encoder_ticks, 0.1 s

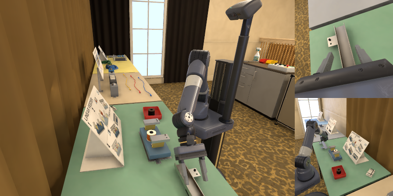R joints -37 49 72 48 33 107, 519 466 82, 18 65 -74, 96 -26 0, 64. Torso joints 492. Base. Camera 900 779 586, -45 -81 -38, -88 48 2
1622,2605,2869,2600,2420,3265,64,492,0,0,2048

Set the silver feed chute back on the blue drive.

1622,2613,2870,2610,2414,3252,64,492,0,0,2048
